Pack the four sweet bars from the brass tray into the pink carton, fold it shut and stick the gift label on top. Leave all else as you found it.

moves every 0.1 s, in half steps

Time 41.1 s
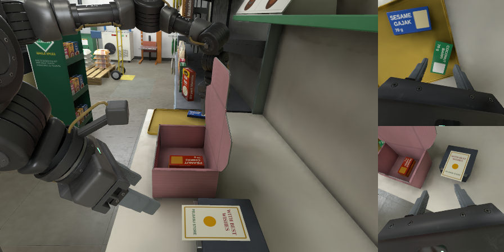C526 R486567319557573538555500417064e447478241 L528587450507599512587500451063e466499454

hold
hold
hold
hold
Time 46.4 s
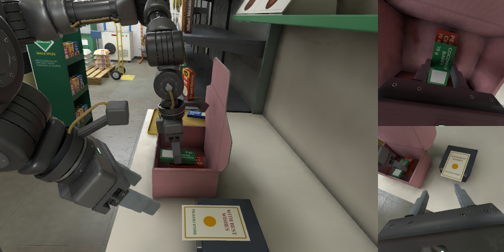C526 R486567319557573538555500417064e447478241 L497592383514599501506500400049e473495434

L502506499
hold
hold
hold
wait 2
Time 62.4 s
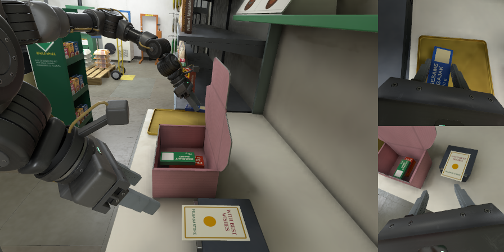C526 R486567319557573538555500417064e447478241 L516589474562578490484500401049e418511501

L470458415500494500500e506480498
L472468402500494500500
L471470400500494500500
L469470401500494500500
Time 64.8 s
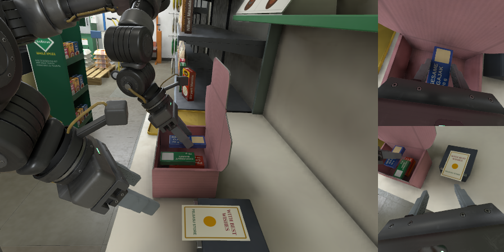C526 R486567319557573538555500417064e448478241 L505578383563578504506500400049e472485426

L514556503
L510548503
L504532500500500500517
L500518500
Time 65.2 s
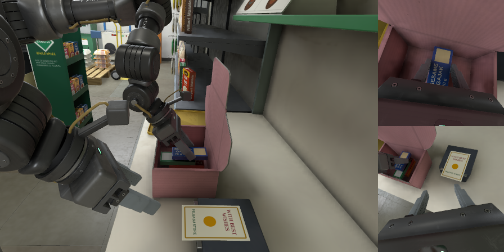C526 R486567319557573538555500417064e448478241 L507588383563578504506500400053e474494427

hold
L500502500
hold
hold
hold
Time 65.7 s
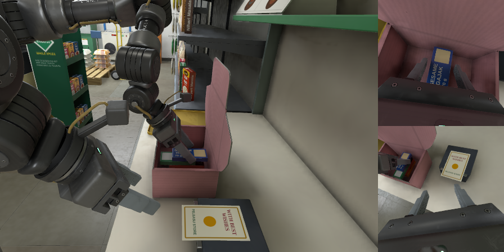C526 R486567319557573538555500417064e448478241 L507589383563578504506500400066e474495427

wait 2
R500500500 L500498500
L500496500
Re504500499 L500490500e499488498
L500486500e499480498
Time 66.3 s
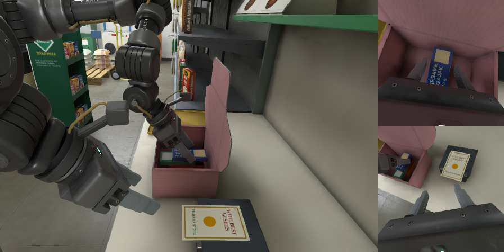C526 R486567319557573538555500417064e448478241 L507588383563578504506500400066e474494427

R500502500e508500499 L500480500e499478498
Re508502499 L500478500e500478500
Re510500498 L500472500e500474500
Re510500498 L500470500e500470500
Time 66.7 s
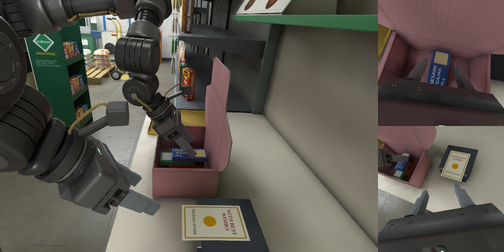C526 R486567319557573538555500417064e449478241 L507584383563578504506500400066e474489426

Re509500496 L500466500e500466500
Re509502496 L500464500e500464500
Re509502496 L500460500e500460500
Re509502495 L500458500e500458500
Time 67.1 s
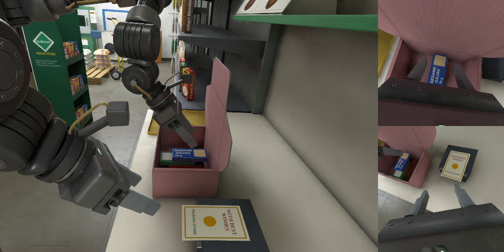C526 R486567319557573538555500417064e451478240 L507575383563578504506500400066e474481426

Re507502495 L498456501e500456500
Re505502496 L498456501e500456500
Re504502494 L500454500e498456501
Re502504495 L500452500e499456503
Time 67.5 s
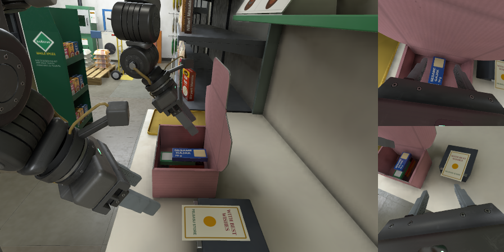C526 R486567319557573538555500417064e453478240 L507566383563578504506500400066e474472426

Re502502495 L500454500e499456503
Re500500496 L500456500e500456500
Re500500496 L500458500e500458500
Re499500496 L499460498e500460500
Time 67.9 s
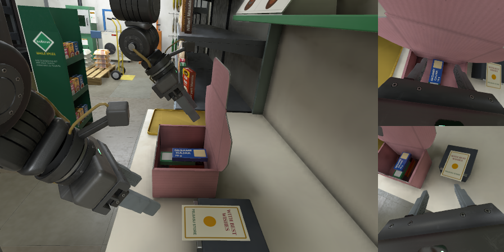C526 R486567319557573538555500417064e453479239 L507556383563578504506500400066e474462427

Re499500496 L499460498e500460500
Re497498497 L500462500e500460500
R500498500e497498499 L498466501e502464499
Re497496499 L498470501e502466499
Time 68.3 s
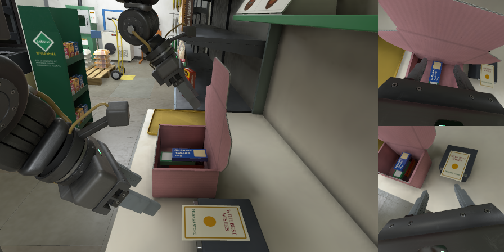C526 R486567319557573538555500417064e453478239 L507548383563578504506500400066e474454427

Re498496501 L500472500e502472499
R498500501e498498501 L500476500e500476500
Re498498501 L500482500e500480500
L500486500
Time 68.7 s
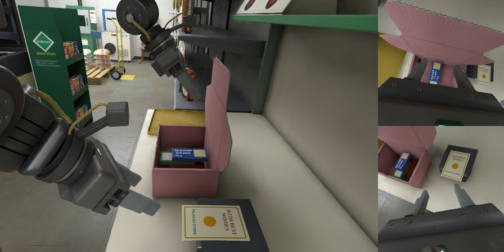C526 R486567319557573537555500417064e452478239 L507543383563578504506500400066e474449426

R500496500 L500488500
hold
hold
hold
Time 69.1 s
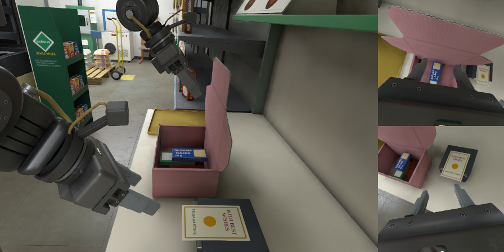C526 R486567319557573538555500417064e452478239 L507542383563578504506500400066e474448426

L496506512499506498500
L489516523499514496500
L481530541497524493500e484552604
L474540555496530491500e466576647
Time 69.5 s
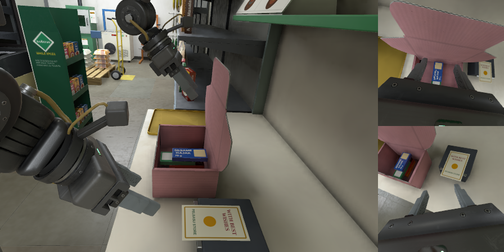C526 R486567319557573538555500417064e452477239 L505545387565576497496499400066e472453437

L471540560496530491500e442580665
L474538555499530492500
R503496501498498501477 L476532550499530492500
R512492504499496503500e500498500 L479530553496530491500
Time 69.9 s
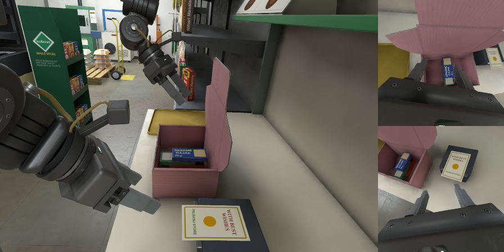C526 R486567320557573537556499417064e452477239 L500554399567572483475499403066e458469469

R523486511498492505500e501496502 L481526558496532491474
R539478519494484507500e513472517 L491520572496536491500e383538599
R554466529491476510500 L500514581497538493500e392514583
R566460533490472512500 L511506592499538496500
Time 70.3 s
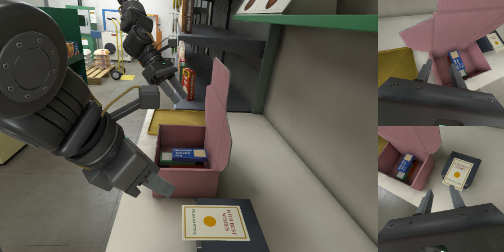C526 R494563323549577541565499424041e455472242 L498558413564569466453500412040e435477490

R570458533488470513500 L519498591499540498500
R569466530489468511500 L525496585498540501500
R566470529491468510500 L530496574498538501500
R560482522494468507500 L536500551500538500500
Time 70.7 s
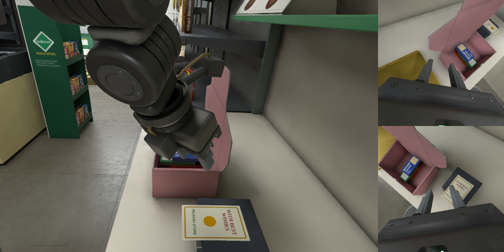C526 R508555330533584543580500440041e460462254 L503558431552568449430500428040e425473497

R558490519497466503500 L545502528500538500500
R552500515501466502500 L549502505499536503500
R547504510501470502500 L549504494499534503500
R534506506501478502500 L540502492501528502500
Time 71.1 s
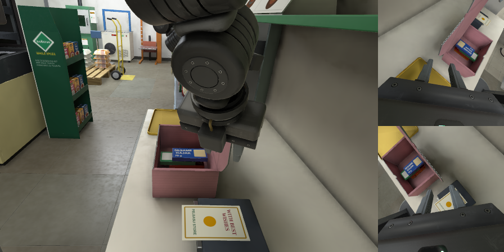C526 R520554333520585549592501461041e462464265 L513559435536568436414499449040e435473491

R524502506500484500500 L528502494500518500500
L511498496500508500500
hold
R497498499500500500500 L498498501
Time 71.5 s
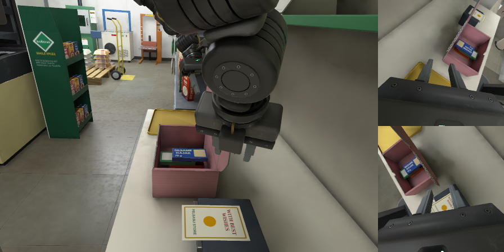C526 R523555334516585550595501468041e463465269 L516559434531568433410499457040e441474487

L500500500500500500500
hold
hold
R501504519 L502504482
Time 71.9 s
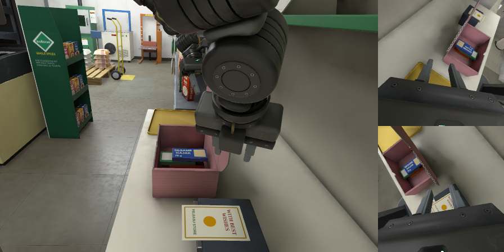C526 R523555334516585550595502468041e463465269 L517559434530568433410499457040e441474486

R499508537499500498500 L502506465501500497500
R496512551501498497500 L503508450
R491514550501498497460 L499508447501500497460
R479510536 L486506458
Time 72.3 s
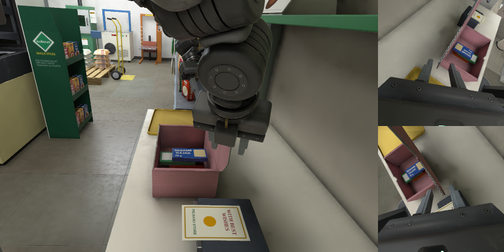C526 R522557343516585550595500469035e464468275 L517561425531568434410500457040e443475484

R470502518499502498500 L474502478500498500500e492492507
R472498506499510498500 L473498491500490500500
R482498503501518497500 L480498493499482498500
R484500504501528497500 L485500493500472496500
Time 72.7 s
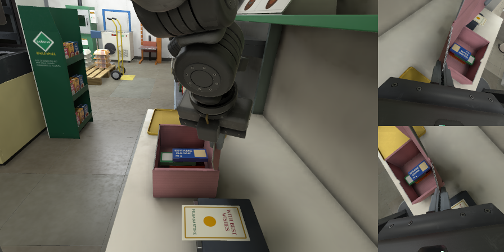C526 R517557346521585549593499463002e464467273 L512561421536568436413501451002e441475487

R485500506501534497500 L486502492500466496500
R483500506503536497500e499498492 L486502492499464496500e486506509
R481502507502536495500 L484500491499466496500e481512511
R482502509502538495500 L486500490500466494500e484520508
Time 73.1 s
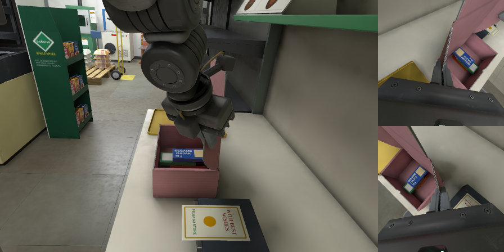C526 R514558347535584542580497440002e463466271 L510561419553566447428503431002e436476490

R483502511504536494528 L486502490500468494500
R483504511504536492500 L488502490498470494500
R483504513504534492500 L488504490499474492500
R475506520508532493500 L489504487498476488500
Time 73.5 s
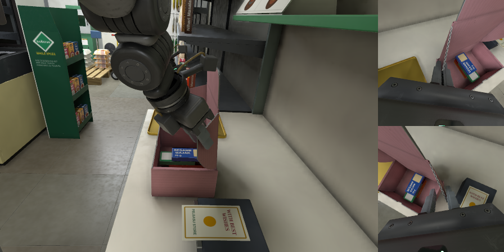C526 R511558349548581534564495423025e464469274 L507562418565563459443505418002e434481490

R472506528514528491500 L487506488497478486500
R469508531515514490500 L485506484496474484500
R471510530514500491500 L485506482496472484500
R477510524510496492500 L488506479496470482500
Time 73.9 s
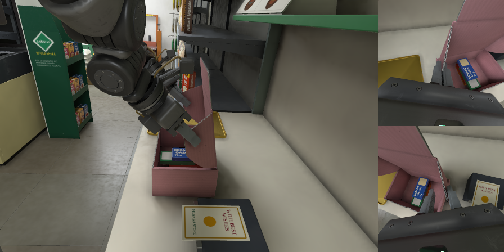C526 R505560355559574534551499414030e463475276 L504564416580554474464508407002e434490488

R483510517508496493500 L490506478494470485500
R489508515506498493500 L490506478493470488500
R492508512504498494500 L494504479491468488500
R491506510502498495500 L496504478489468489500
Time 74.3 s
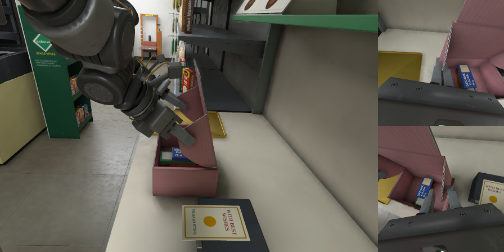C526 R502561358562569537552500415030e463478276 L502565412588547492488506401002e437508477

R491508505503498497500 L495506476489470487500e489610419
R488512502504498494500 L492510479493478481500e442624432
R487518499505498492500 L489514487496486474500e410618448
R483524500507500489500 L486518497500492466500e413588462
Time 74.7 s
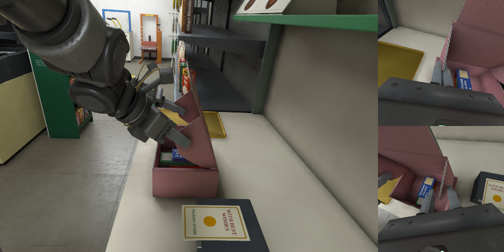C526 R500564358565565540552500415030e462481275 L500568409593536506507499400002e427531464

R481526501508500488500e493536492 L485520499503500463500e431558470
R483524500507498491500e491538488 L489518500504504466500e447542479
R489522498505498492500e491534488 L493516498505504474500e459532481
R495512498 L497508497503502486500e476518488
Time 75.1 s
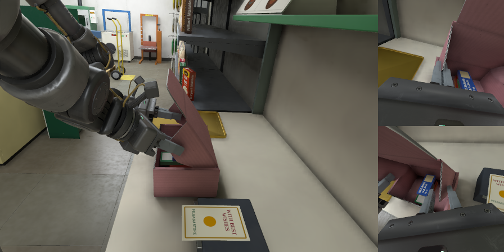C526 R497568358569559542552500415030e461489274 L498572410598516506506499400002e415541459

hold
hold
hold
R487488494498498501500e497502482
